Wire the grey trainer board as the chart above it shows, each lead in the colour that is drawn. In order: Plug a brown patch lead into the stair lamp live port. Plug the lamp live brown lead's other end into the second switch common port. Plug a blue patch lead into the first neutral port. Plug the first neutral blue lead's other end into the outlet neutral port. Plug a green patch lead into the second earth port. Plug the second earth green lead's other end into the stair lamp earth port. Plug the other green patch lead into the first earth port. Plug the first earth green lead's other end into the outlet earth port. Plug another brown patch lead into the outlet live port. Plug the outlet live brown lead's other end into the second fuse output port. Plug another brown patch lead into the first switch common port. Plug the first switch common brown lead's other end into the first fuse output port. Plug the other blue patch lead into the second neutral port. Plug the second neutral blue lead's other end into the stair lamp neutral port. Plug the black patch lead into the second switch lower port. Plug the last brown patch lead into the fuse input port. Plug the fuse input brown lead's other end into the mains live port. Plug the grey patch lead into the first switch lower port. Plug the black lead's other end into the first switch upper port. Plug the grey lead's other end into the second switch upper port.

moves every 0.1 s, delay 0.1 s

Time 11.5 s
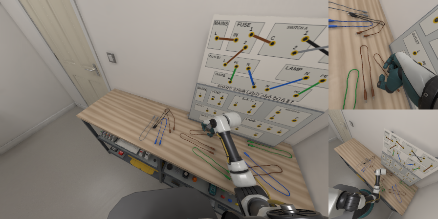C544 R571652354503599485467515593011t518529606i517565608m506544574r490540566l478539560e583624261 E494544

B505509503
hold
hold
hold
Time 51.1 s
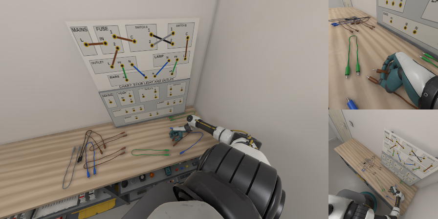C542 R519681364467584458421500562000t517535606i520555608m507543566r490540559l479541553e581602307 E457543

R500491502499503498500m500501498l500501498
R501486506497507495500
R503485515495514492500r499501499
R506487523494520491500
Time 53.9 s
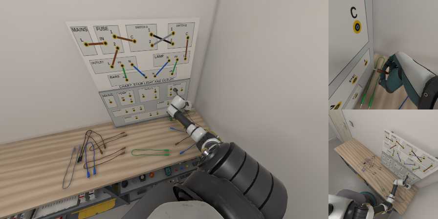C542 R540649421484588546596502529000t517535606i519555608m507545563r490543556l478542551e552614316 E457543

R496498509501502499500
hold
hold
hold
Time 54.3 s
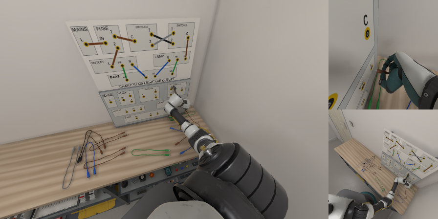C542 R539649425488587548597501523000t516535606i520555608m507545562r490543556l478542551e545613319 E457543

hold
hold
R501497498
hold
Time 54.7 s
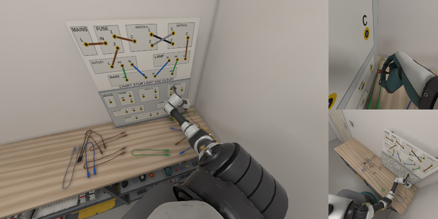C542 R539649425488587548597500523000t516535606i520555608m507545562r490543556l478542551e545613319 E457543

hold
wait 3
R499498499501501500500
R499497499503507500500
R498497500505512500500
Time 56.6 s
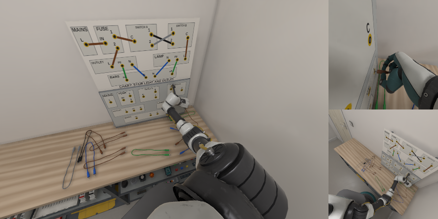C542 R538647429494584554599500512000t515535606i520555608m507545563r490543556l478542551e537611322 E457543

hold
hold
hold
hold
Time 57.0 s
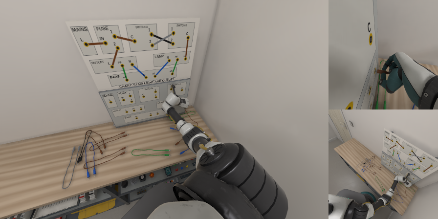C542 R538647429494584554599500512000t515535606i519555608m507545563r490543556l478542551e538612321 E457543

hold
R500497499t504513492i503487491
R499497501t503511494i502489493
R498497503500500501500t503512493i502488492
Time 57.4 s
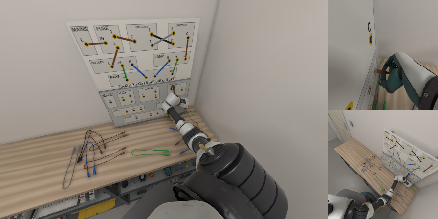C542 R538647429494584554599500512000t515535606i519555608m507545563r490543556l478542551e538612322 E457543

R497497504t504515491i503486490
R496497504t504517490i501484489
R495496503t505519488i502482487
R496497504t506521487i504480485
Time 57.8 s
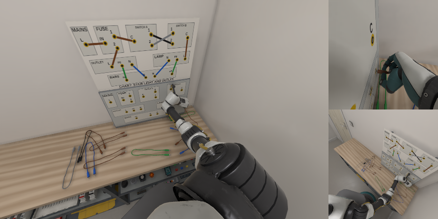C542 R537647430493584554599500512000t514535606i519555608m507545563r490543556l478542551e536611323 E457543

R496497505t506523484i505478482
R496497505t506523485
R497497506
R497496506
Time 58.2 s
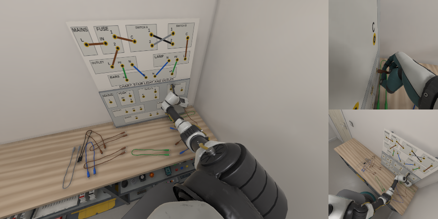C542 R537648431494584553599500511000t514536605i519556608m507545563r490543556l478542551e535610324 E457543

hold
hold
hold
R499497500t504513493i503486491
R500497498500500500500t500501499i500498499
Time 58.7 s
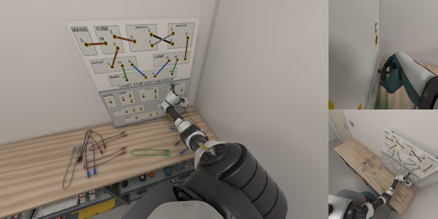C542 R537647431494584554599500512000t514536605i519556608m507545563r490543556l478542551e534610324 E457543

Rt500498500i500502500
R500497497t500496500i500504500
R501493493t500491500i499510499m500499502r500499502l500499501
R504488488498498501500t502491501i499510499m500499506r500498504l500499503
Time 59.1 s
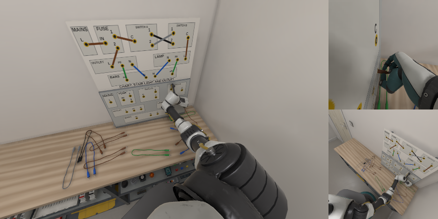C542 R537647430493584553599500512004t514533606i519559608m507545563r490543556l478542551e535610323 E457543

R508485481494492502500t502497501i499507500m500498507r500497505l501498506
R510488476489485503500i500501500m500499507r500498506l501500504
R512495476485479503500t502502500i500499500m500500506r500500504l501500502
R512502480483476502500r500500504l500500502
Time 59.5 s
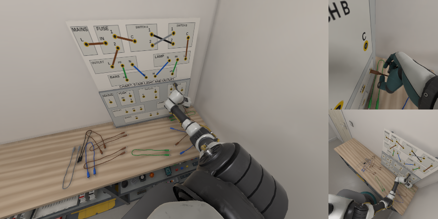C542 R540643423485588544597504523012t516528607i518566608m507543571r490540562l478540556e547611320 E457543

R510505483482474502500r500500502
R508506483483473502500r500500502
R506506481483473502500r500500502l501500502
R504508479484473503500m499500501
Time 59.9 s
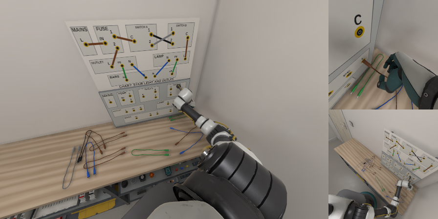C542 R543646416473595516584515552012t518528606i518566608m507544574r490540565l478540557e564605319 E457543

R503510476485472504500
R503513473486472505500l500499501
R503515469487473507500
R504518465487473509500
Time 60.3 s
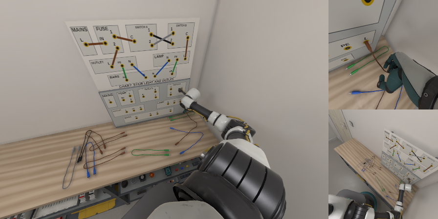C542 R544651406468594487560531574011t518528606i518566608m506544574r490540566l479539559e577594318 E457543

R503520460487472510500
R502521457488472510500
R499521453490472511500
R497520450492472511500
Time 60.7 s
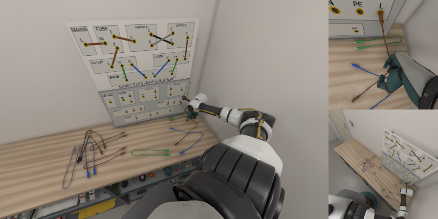C542 R545659390466585460525549583011t518528606i518566608m506544574r490540566l478539559e588580318 E457543

R496520447494472511500
R494520445496472512500
R490519449500473514500
R485516455504474516500
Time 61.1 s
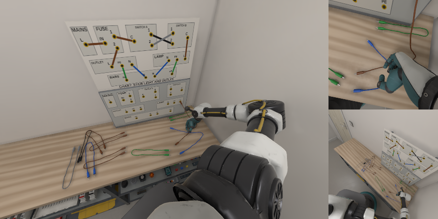C542 R544667370472577443486556582011t518528606i518566608m506544574r490540566l478539559e591568319 E457543

R480512466509477518500
R475510475513479519500
R472507485517482519500
R471506492520485518500
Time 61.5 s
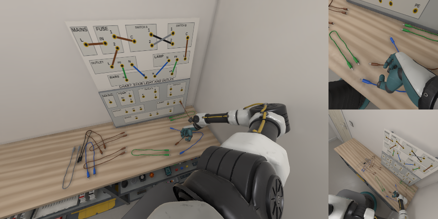C542 R536673358471578444451538579012t518528606i518566608m506544574r490540566l478539559e593569317 E457543

R474506497520488515500
R479508500518491512500
R486512503514494509500
R493515504510496506500
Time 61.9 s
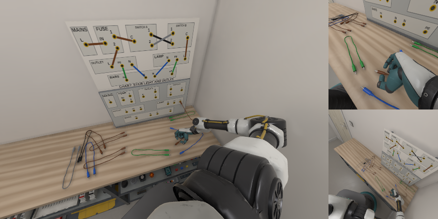C542 R527676358463583459435508576012t518528606i518566608m506544574r490540566l478539559e594580310 E457543

R497512502505498504500
R498505501
R498500500501500500500
R499498500
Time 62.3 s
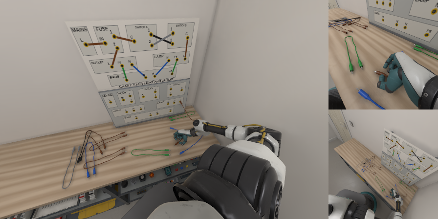C542 R526680359460584464433500574012t518528606i518566608m506544574r490540566l478539559e592589306 E457543

hold
hold
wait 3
R498499500
R497499500
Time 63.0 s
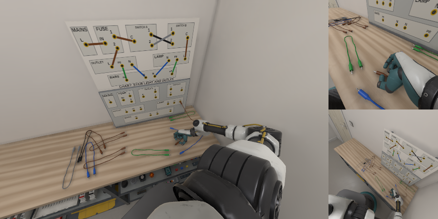C542 R526680359460584464433500574012t518528606i518566608m506544574r490540566l478539559e592588306 E457543

hold
R498499500
hold
hold
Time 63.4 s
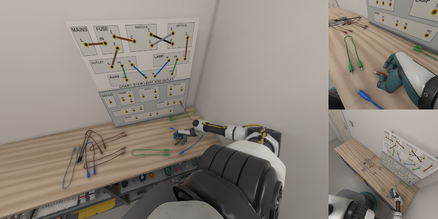C542 R525680359460584464433500574012t518528606i518566608m506544574r490540566l478539559e592589306 E457543

R499505500500501500500
R499511500499503500500
R499514499
R499511499
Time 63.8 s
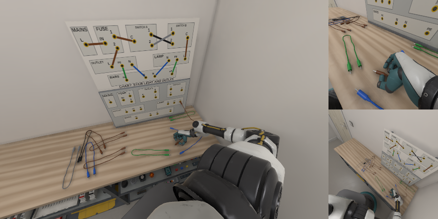C542 R526683359459584464434500576012t518528606i518566608m506544574r490540566l478539559e591592304 E457543

R499506499
R499504500t500505500i500495500
R499502500
R499502500
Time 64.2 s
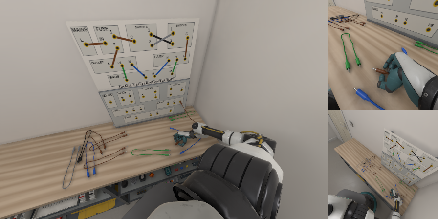C542 R525686359459584465435500576009t518530606i518564608m506544574r490540566l478539559e589596303 E457543

Ri500495500
hold
Rt499501500i500495500
Rt499502500i500496500
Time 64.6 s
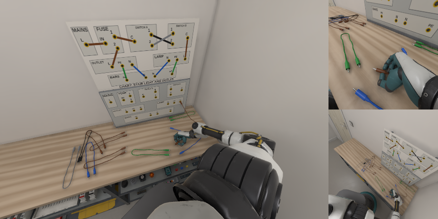C542 R525686360459584465435500576004t518533606i518560607m506544574r490540566l478539559e589597303 E457543

R500502498t499503500i500496500
Rt499499500i500500501
R500498499t500506497i501494497m500500499r500500499l501501499
R500494499t501513493i503487493m500500497r500500497l501500497
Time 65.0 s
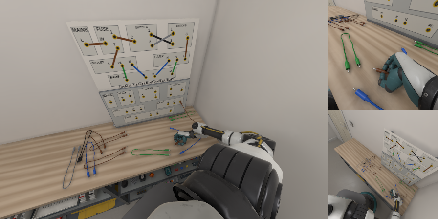C542 R526686360459584465435500576002t518534606i518558608m506544574r490540566l478539559e589597303 E457543

R499487499t502519490i504483489
R498482499t502514493i503487492m500500497r500500497l501500497
R498485499t501509495i502491495m500500497r500500497l501501497
Rt501507496i502492496m500500497
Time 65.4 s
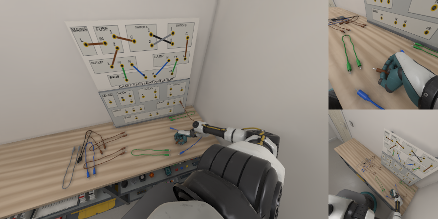C542 R526682359459584465435500576000t518536606i519556607m506544571r490540563l479539556e591592304 E457543

Rm500500497r500500497l500500498
Rm500500497r500500497l500500498
hold
R499497500500500499500m501500497r500501497l500501498
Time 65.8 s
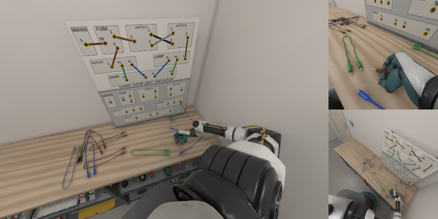C542 R526681359459584465435500576000t518535606i520556607m506544567r490540559l479540553e592590305 E457543

R499492501499501497500
R498486504497503495500
R498481513495507494500m500501498r499501499l500501499
R498479523492511494500
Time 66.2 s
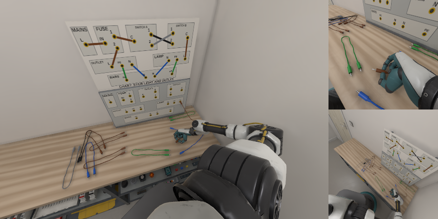C542 R526678360461585463437505577000t518535606i520556607m507544564r490541557l479541552e593587307 E457543

R500478533491515493500
R501477538491518493500m500501499r500502499
R502476539492520493500
R501474539493522492500
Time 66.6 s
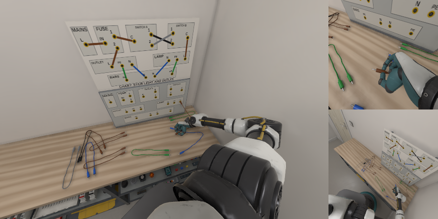C542 R526670372461584462454519587000t518535606i520556607m507545563r490542556l478541551e592583311 E457543

R501473536494523491500
R501472534495524490500t501509495
R502471533497525490500t501508496
R503470533499527489500t502508496
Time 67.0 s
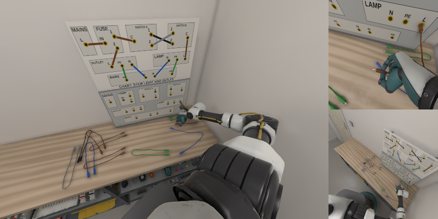C542 R527661387461586466484530594000t518535606i520556607m507545562r490543556l478541551e590581314 E457543

R504469532501529490500
R505469530503530491500t502510495i501491495
R505470527504530492500t502512494i501489494
R506470524506530493500t502514493i501487492
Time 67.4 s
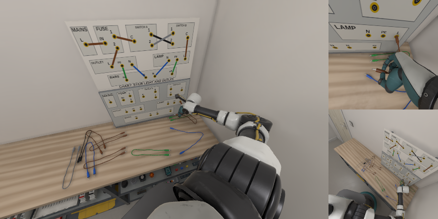C542 R529650399462591482523528593000t518535606i521556608m507545562r490543556l478541551e587584316 E457543

R506471522507530494500t502516491i500486490
R508471520508530495500t503517489i500484489
R509471518509529497500t503518489
R510470516510529497500
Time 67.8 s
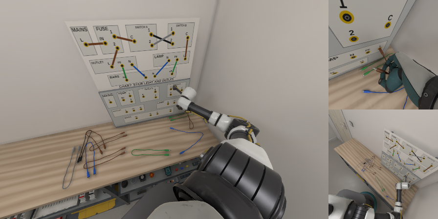C542 R532639409466594505559517579000t518536606i519556608m507545562r490543556l478541551e580592318 E457543

R510470513511528498500
R509470511511528498500
R509471509511528498500
R508472509511527499500
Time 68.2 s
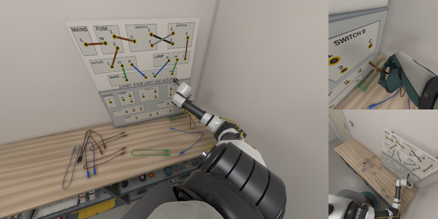C542 R537628415475592529584506554000t518536606i519556608m507545562r490543556l478541551e571599319 E457543

R506476512510523499500
R503481515509519500500
R498488516505513499500
R496494515503507499500
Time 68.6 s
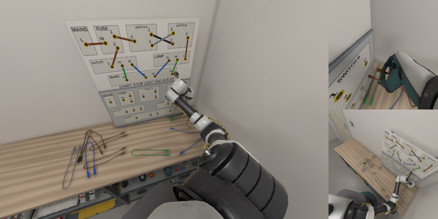C542 R540620421486588546596501528000t518536606i519556608m507545562r490543556l478541551e558604323 E457543

R496497509
hold
R500498499t502515492i503485490
Rt502511495i503489493r500501499l500501499
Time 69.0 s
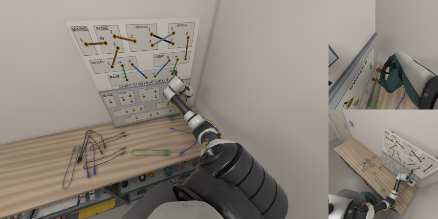C542 R539620424489587547597500524000t518536606i519556608m507545562r490543556l478541551e550605325 E457543

Rt501507497i501492495
hold
Ri502492495
Rr500499500l500500501
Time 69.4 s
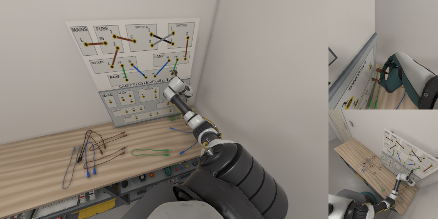C542 R539620425489587547597500524000t518536606i518556608m507545562r490544555l478542550e550605325 E457543

hold
hold
R500497498
hold
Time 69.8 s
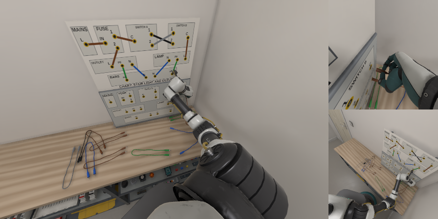C542 R539620424489587547597500524000t518536606i519556608m507545562r490543555l478542551e550605325 E457543

R500498498500501500500
R500499499500502500500
R500500500500502500500
R499499501
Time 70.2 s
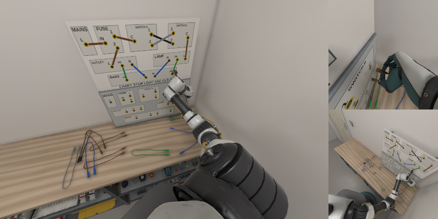C542 R539620424489587547597500523000t518536606i519556608m507545562r490543555l478542551e549605325 E457543

R499499502500501500500
R498498503
R498497504
R498495503
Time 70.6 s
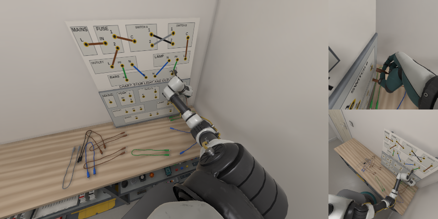C542 R539620426490587548598500522000t518536606i519556608m507545562r490543555l478542551e547605326 E457543

R499493502
R499493501
R499495502t502509495i501491494
R498497502t503511494i502489493
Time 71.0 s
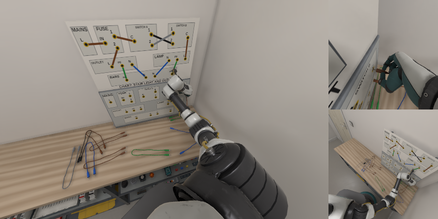C542 R538619427490588547598500521000t517536606i519556608m507545562r490543555l478542551e545604327 E457543

Rt503513493i502487492
Rt503515492i502485490
R499498499t503517490i499483487
hold
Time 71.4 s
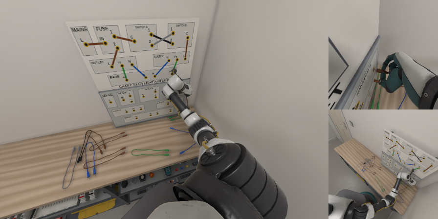C542 R538619428490587547598500521000t516536606i520556608m507545562r490543555l478542551e544604328 E457543

Rt505517490i503484488
hold
hold
hold
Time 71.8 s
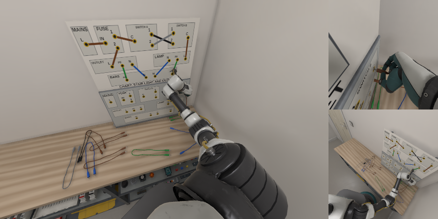C542 R538619427490587547598500522000t516536606i519556608m507545562r490543555l478542551e545604327 E457543

hold
hold
hold
hold
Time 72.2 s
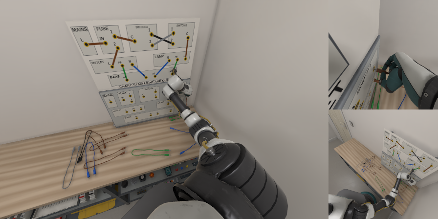C542 R538619427490587547598500522000t517536606i519556608m507545562r490543555l478542551e545604327 E457543

hold
hold
hold
hold
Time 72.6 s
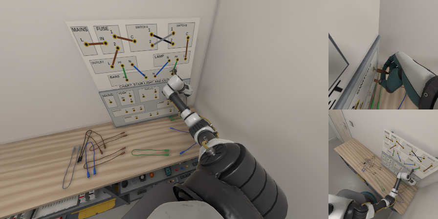C542 R538619427490587547598500522000t517536606i519556608m507545562r490543555l478542551e545604327 E457543

hold
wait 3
Rt505520487i504482486
R500497500t506522485i505480484
R499497502t506524484i505478483
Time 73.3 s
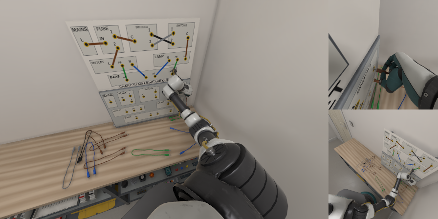C542 R538619427490587547598500522000t517536606i519556608m507545562r490543555l478542551e545604327 E457543

R499497503
R498497504
R497497504
R497498505
